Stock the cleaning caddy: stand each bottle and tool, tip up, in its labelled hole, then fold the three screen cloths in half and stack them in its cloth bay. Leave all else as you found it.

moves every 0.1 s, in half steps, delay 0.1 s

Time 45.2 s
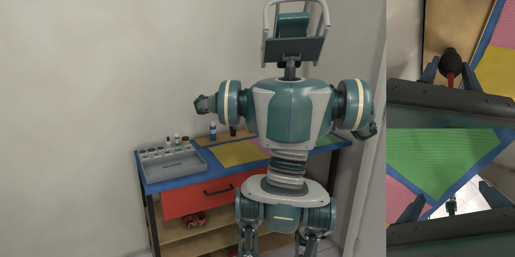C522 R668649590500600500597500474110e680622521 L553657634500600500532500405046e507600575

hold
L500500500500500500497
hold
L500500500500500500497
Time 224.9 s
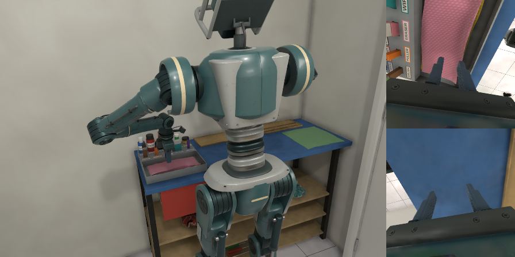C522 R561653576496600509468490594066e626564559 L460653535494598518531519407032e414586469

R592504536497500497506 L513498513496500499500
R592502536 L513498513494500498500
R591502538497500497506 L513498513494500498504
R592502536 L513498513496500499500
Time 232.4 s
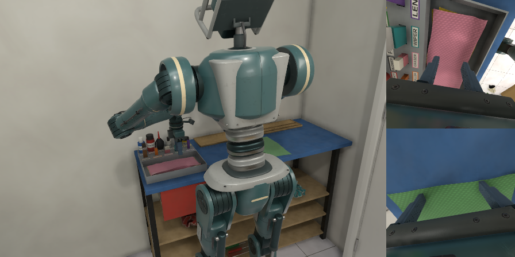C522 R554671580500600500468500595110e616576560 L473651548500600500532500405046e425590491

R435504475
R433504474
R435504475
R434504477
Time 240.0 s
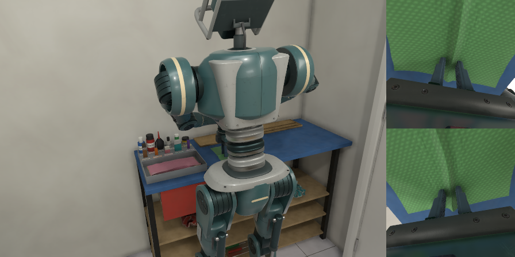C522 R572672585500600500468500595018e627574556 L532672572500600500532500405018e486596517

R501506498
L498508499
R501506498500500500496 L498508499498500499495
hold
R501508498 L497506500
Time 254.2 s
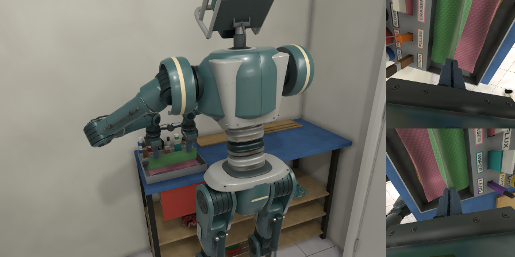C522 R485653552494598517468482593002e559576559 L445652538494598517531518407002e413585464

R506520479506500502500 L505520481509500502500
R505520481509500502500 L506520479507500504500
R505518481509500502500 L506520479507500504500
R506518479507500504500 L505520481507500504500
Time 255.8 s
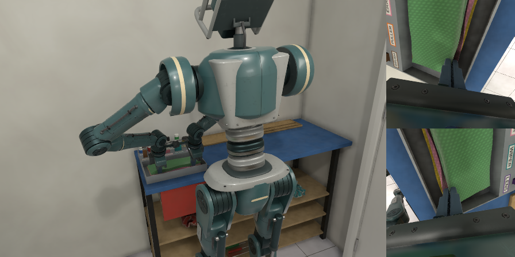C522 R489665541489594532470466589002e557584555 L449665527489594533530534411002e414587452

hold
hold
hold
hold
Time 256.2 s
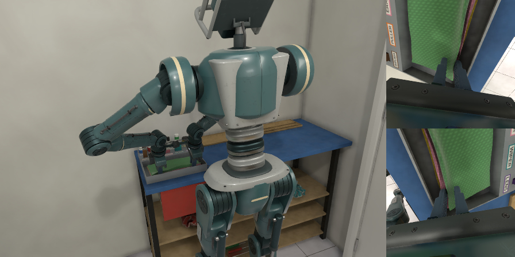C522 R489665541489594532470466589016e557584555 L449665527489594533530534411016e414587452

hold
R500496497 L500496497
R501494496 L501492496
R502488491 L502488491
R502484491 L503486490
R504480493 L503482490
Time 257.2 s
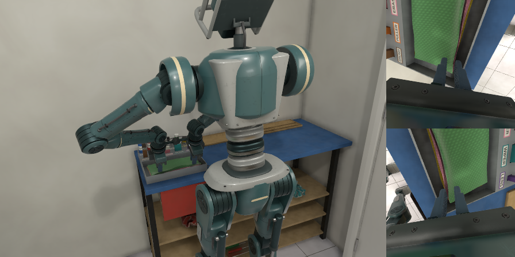C522 R490659538489594532470466589016e557581556 L450659524489594533530535411016e412584450

R501482498 L498482499
R500488500 L500486500
R500492500 L500490500
hold
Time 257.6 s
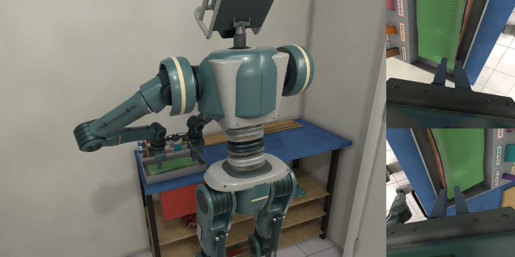C522 R490655538489594532470466589016e558580557 L450655524489594533530534411016e411582450

R500498500
hold
hold
R509490502498500499500 L498488499496500499500
R516476505494500498500 L494474498493500496503
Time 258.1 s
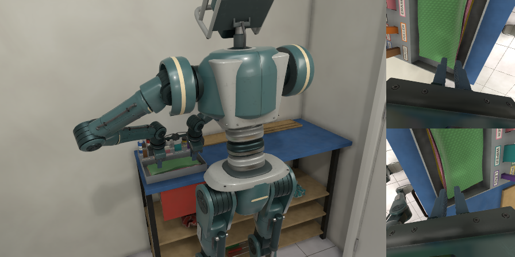C522 R490654537489594532470466589016e558579557 L450654524489594533530534411016e411582450

R528462513488500496500 L487456497487500494500
R539452516484500495510 L483448496482500493515
R552448522484500495500 L480448496483500496500
R565452528485500496519e570460534 L480454496485500496517
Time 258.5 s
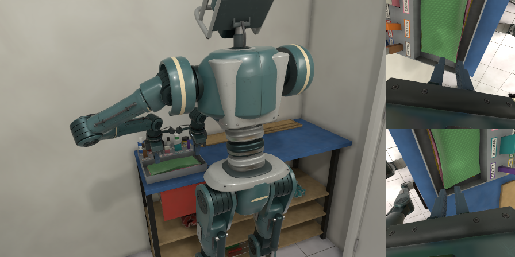C522 R496647540492596525469474591021e564575562 L448646523492597524531525408028e409577451

R573460531488500496500 L480462499488500496500
R573468531490502497520 L480468499488500496517
R571474530490502497500 L482472500490500497500
R570476531491500495519 L483476499491500498518
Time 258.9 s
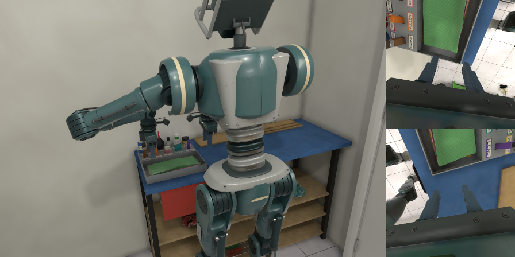C522 R511638546494599516469483593049e580568568 L443637523495599515532515406054e407572451

R570476531493500496500 L483478499493500499500
R570476531493500496519 L481478498493500499517
R570476531493500496500 L483478499493500496500
R570476531493500496520 L482478500493500496517
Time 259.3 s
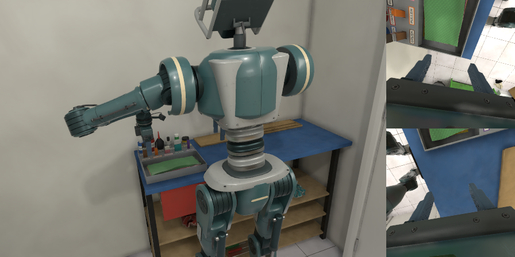C522 R526633553497599510468489594077e598563569 L440632522497600509532509406081e406570452

R570476531491500498500e577470485 L482478500491500498500
R570478531491500498514 L483478499493500499513
R561480527493500496500 L487480500494500498500
R550482520495500496504 L488484498494500498504
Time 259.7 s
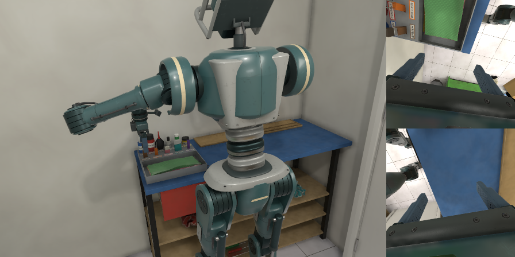C522 R541628559498600504468496595105e615557566 L436627522499600503532503405106e405568452

R536486516497500497500 L490488500
R524492512 L494494501
R513498506498500499500 L497498500
R504500501
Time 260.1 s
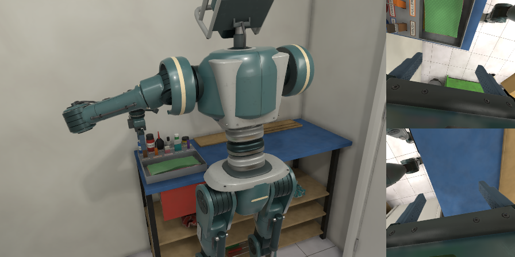C522 R549625563500600501468499595109e623554563 L434625522500600500532501405110e405567453

hold
L500500500
L502500501498498499500
L506502502498494499500
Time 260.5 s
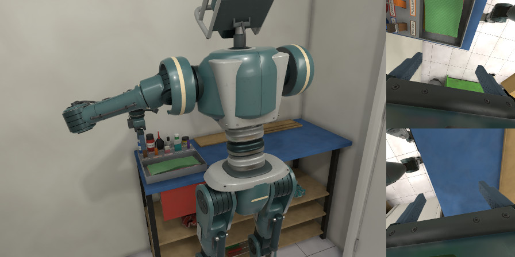C522 R549625563500600501468499595109e623554563 L434625522500600500532500405110e405567453

L509502505500490500493
L515504510500482500500
L521506515500476500493
L526508519499470502500e504518529
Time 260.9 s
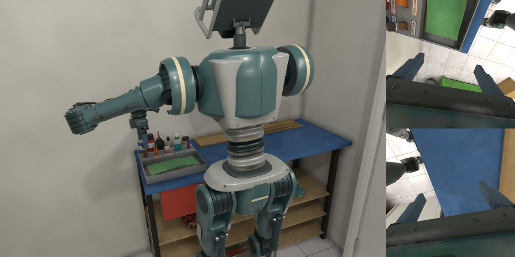C522 R549625563500600501468499595109e623554563 L436625524500600500542500409099e406569455

L529510518499466502493
L530508520500466500500
L530508520500466500494
L529508518500464500500
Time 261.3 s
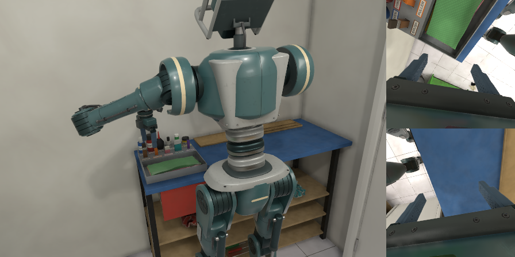C522 R549625563500600501468499595109e623555563 L443627528500600500562500422086e407573461

L529510518500464500494
L530510520500466500500
L530510520500466500493
L530508520500466500500
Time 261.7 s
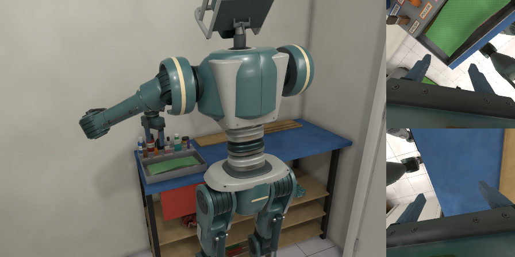C522 R549625563500600501468499595109e623554563 L449629532500600499580500440074e410579467

L530508520500464500494
L530510520500464500500
L530510520500466500494
L530510520500466500500
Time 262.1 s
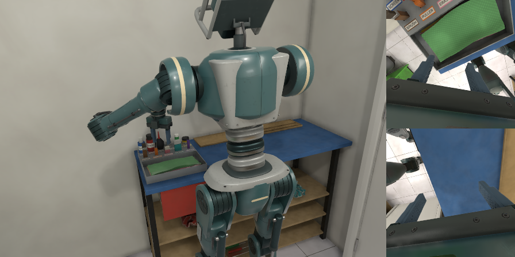C522 R549625563500600501468499595109e623554563 L455631536500600499593500464061e414584473

L528510520500464500494
L529512518500464500500
L527516517500466500494
L526522516500466500500
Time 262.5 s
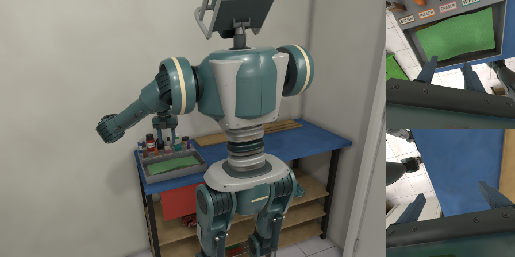C522 R549625563500600501468499595109e623554563 L462634540500600499599500489049e419589479

L524528515500466500496
L521540512500466500500
L515550510500466500500
L506560505500470500500
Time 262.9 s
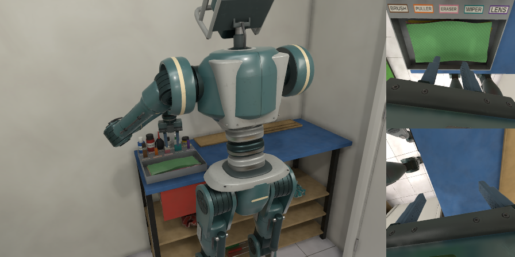C522 R549625563500600501468499595109e623554563 L466641543500600499599500514043e424594482

L503560503502474501497
L500550500502482501500
L500532500500488500500
L500516500
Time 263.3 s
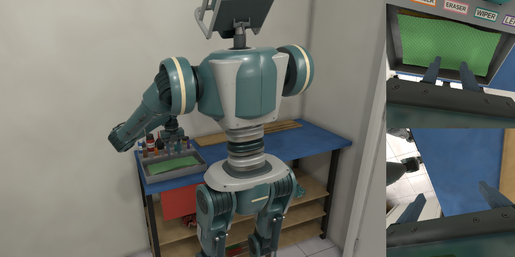C522 R549625563500600501468499595109e623554563 L467652544500600499595500531040e427599480

hold
hold
hold
L500502500500500500503
L503506500
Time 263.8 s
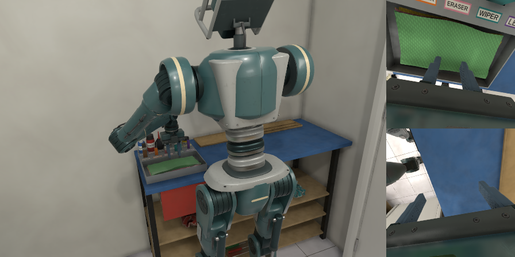C522 R549625563500600501468499595109e623554563 L467654544500600499595500532040e428600480

L504510501501500498504
L504512501
L503512500
L504510498
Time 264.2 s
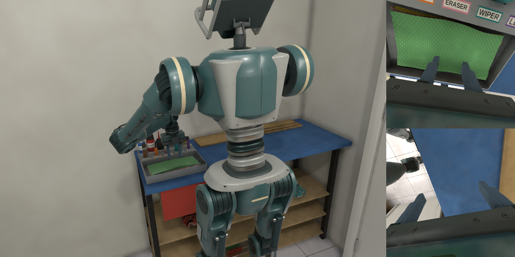C522 R549625563500600501468499595109e623554563 L468656544501600500595500532046e429600480

L504510498500500500505
L503510500
L504512501
L504512501
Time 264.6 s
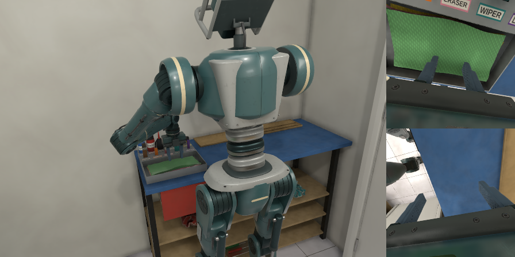C522 R549625563500600501468499595109e623554563 L468658544501600500595500532051e429601479

L504510501502500501500
L503510500502500501505
L504512498
L504512498
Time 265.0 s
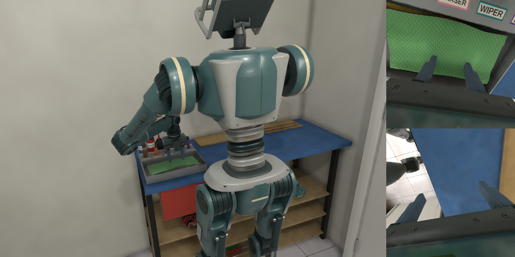C522 R549625563500600501468499595109e623554563 L469661543500600500595500532056e430602479

L504510498
L504510498
L504510498
L504510495
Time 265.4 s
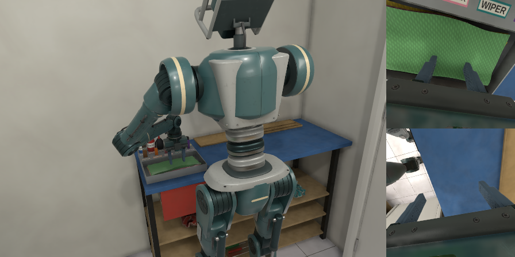C522 R549625563500600501468499595109e623554563 L470663543500600500595500532056e431603479

L504506493
L505504491
L504504488
L504504488
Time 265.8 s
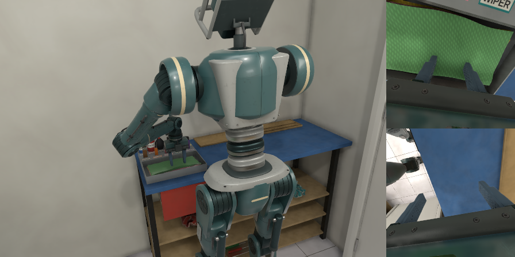C522 R549625563500600501468499595109e623554563 L471664542500600500595500532056e431604478

L503502490
L503502490
L503504490
L503504490
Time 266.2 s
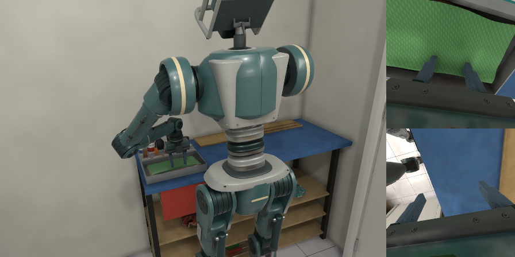C522 R549625563500600501468499595109e623554563 L472665539500600500595500532056e431604477

L503504490
L503502490
L503502490
L505504491
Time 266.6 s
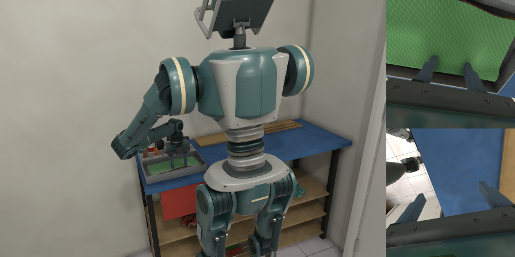C522 R549625563500600501468499595109e623554563 L473665537500600500595500532056e431604475

L505508491
L503508490
L502506491
L502506491
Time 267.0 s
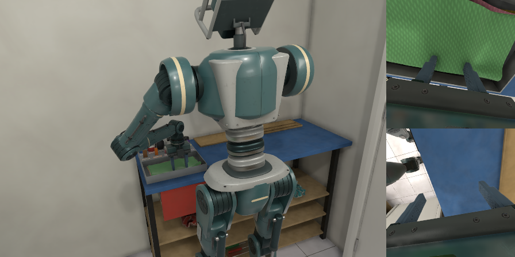C522 R549625563500600501468499595109e623554563 L473667535500600500595500532056e431605474

L502506494
hold
L500500500
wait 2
L500496500
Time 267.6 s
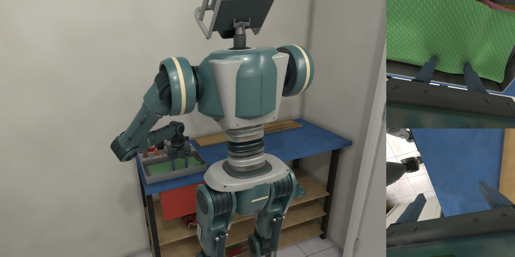C522 R549625563500600501468499595109e623554563 L474668534500600500595500532056e431605473

L500492500500502500500e492492504
L500486500
L500480500
L500476500
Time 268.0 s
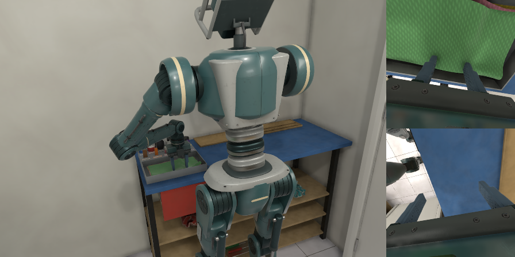C522 R549625563500600501468499595109e623554563 L474665534500600500595500531056e430604473

L500474500
L500474500
L497474500
L499478502
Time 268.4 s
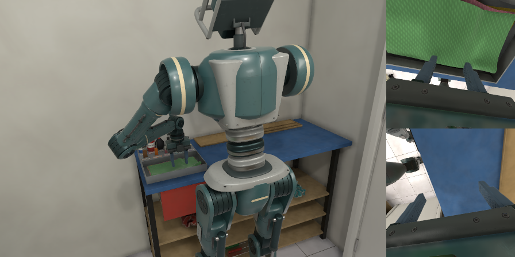C522 R549625563500600501468499595109e623554563 L474660534500600500595500531056e429603474

L500482500
L501486498
L500490500
hold
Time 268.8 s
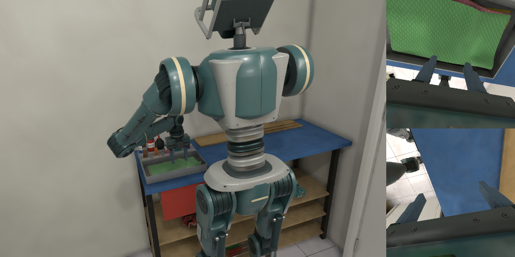C522 R549625563500600501468499595109e623554563 L474656534500600500595500531056e428602474

hold
L500500500
hold
L498498499
L497486497
L494472498
L490454497
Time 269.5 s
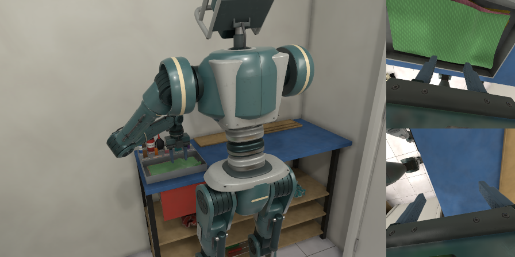C522 R549625563500600501468499595109e623554563 L473655534500600500595500531056e427601474

L481440495500500500508
L464434491
L446436487500500500517
L429448483
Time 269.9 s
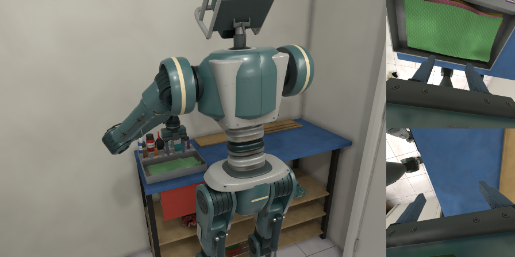C522 R549625563500600501468499595109e623554563 L469643533500600501595500531064e423597473

L420460481497500500515
L417468479
L416470480500500500515
L416470480
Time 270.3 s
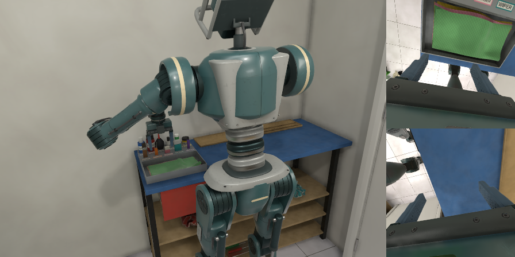C522 R549625563500600501468499595109e623554563 L453633529500600500595500532088e414587465

L417470481500500500511
L426474483
L439480486500500500503
L455486489
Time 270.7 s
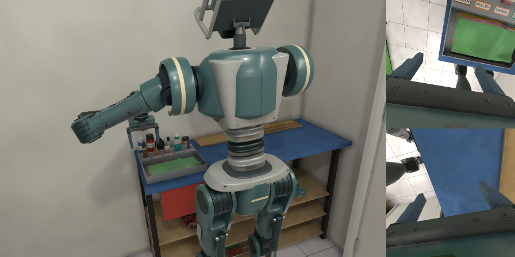C522 R549625563500600501468499595109e623554563 L435627525500600500595500531107e408576455

L469490493
L484494497
hold
hold
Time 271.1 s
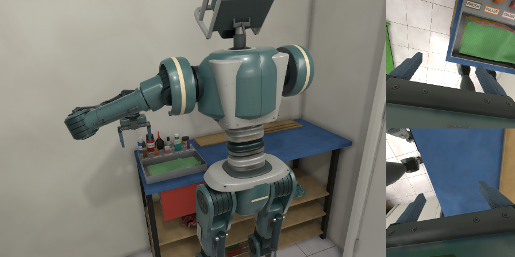C522 R549625563500600501468499595109e623554563 L428625523500600500595499531110e407572451

hold
hold
hold
hold
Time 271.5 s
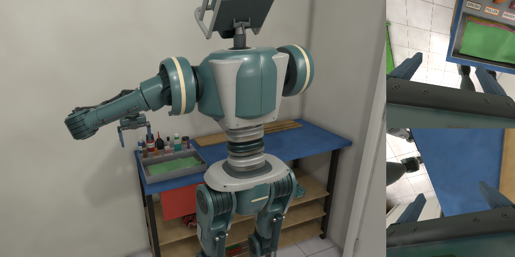C522 R549625563500600501468499595109e623554563 L428625523500600500595500531110e407572451

hold
hold
hold
hold
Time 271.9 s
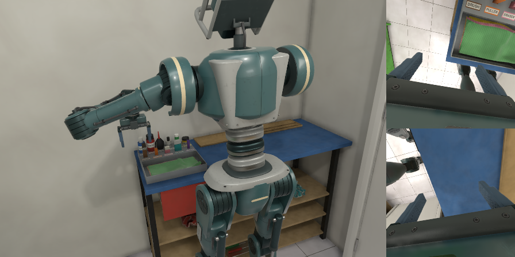C522 R549625563500600501468499595109e623554563 L428625523500600500595500531110e407572451

done
